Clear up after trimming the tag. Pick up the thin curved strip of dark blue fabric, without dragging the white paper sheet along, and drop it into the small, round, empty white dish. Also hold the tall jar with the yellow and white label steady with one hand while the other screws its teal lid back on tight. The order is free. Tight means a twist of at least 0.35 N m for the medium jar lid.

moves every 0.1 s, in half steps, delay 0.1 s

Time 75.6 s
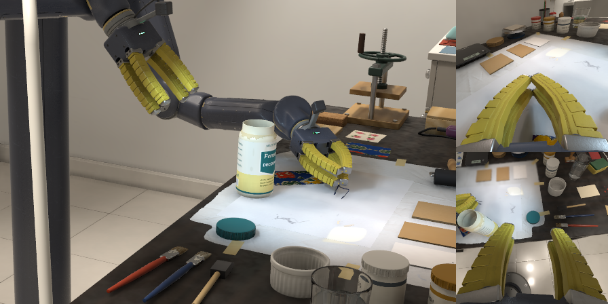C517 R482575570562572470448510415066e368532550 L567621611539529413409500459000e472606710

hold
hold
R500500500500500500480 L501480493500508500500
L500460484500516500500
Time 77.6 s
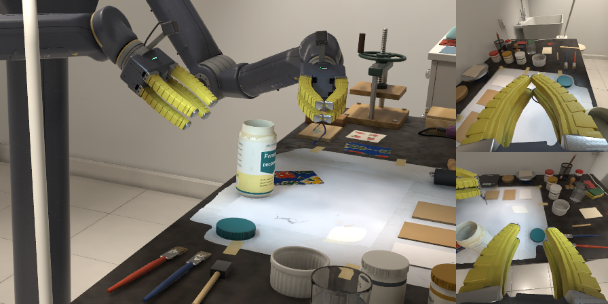C517 R494582572579549462453508412047e370548556 L550582589493530405400500508000e499591706

R542522506481498473500 L451492459
R542522506481498473500e515554536 L452496460500504500500
R542522506481498473500 L452496460
R542524506482498475500 L452496460
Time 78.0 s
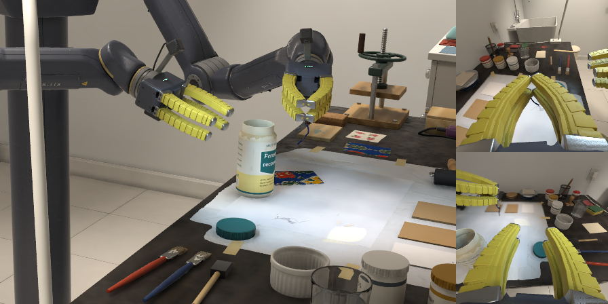C517 R503586573586529458455505411047e372560563 L541580581489529405401500511000e495591699

R540524505482500475500 L452496460500502500500
R539522506482500475500 L452498460e475502471
R535522508484500476500 L454498462500504500500e473502470
R527516505487500481500 L457498464
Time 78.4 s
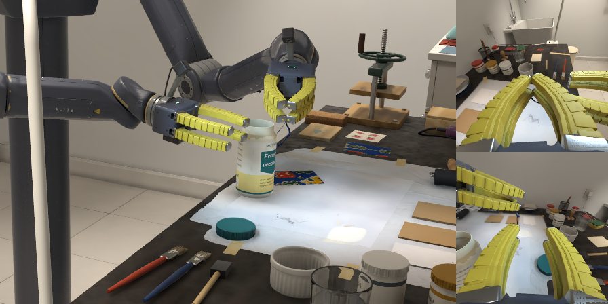C517 R511591574590508457456501410047e377571572 L531579572488530405401500512000e491592694

R514510502493500489500 L466498472
L475498479
L485500490
R500500500 L495500496
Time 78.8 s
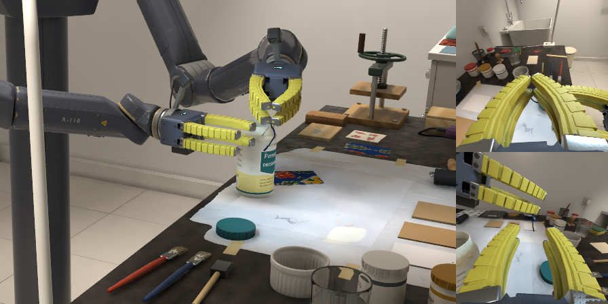C517 R514593575590500456456500410047e379576577 L524579567487530405401500514000e486592689

hold
hold
L500500500
hold
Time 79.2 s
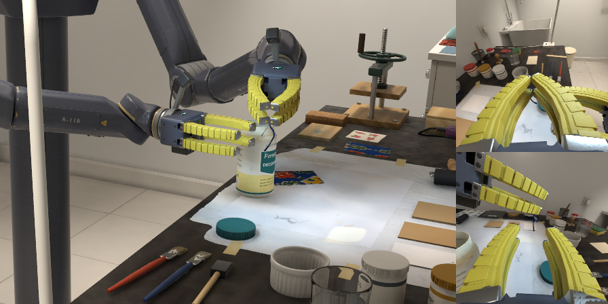C517 R514593575590500456456500410047e379576577 L524579567487530405401500514000e486592689

R500500500500500500481
R511498493
R527496483e525486498
R542494475e538480498
